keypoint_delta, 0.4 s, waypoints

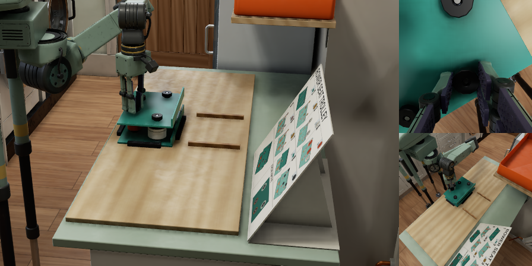R -163 696 1687, 0 100 0, -67 0 -74, 27. Base. Camera 796, 1 42 91, 100 -2 0

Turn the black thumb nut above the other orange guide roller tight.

R500500500510500462490500538 B500500500
